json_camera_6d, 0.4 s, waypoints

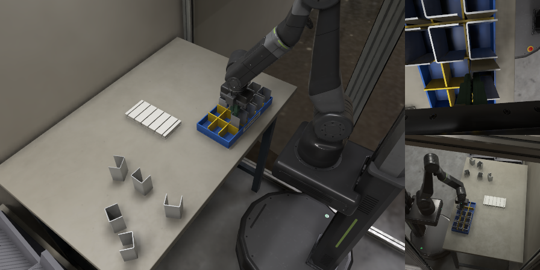R 120 -80 1239, 0 66 75, 78 47 -41, 2. Base. Camera 960, 0 -66 -75
{"arm": {"position": [0.120, -0.080, 1.239], "rotation": [0.626, -0.587, 0.514, 0.780, 0.471, -0.412], "gripper": 0.002}, "base": [0.000, 0.000, 0.000]}

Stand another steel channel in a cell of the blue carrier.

{"arm": {"position": [0.120, -0.070, 1.251], "rotation": [0.626, -0.587, 0.513, 0.780, 0.470, -0.413], "gripper": 0.024}, "base": [0.000, 0.000, 0.000]}
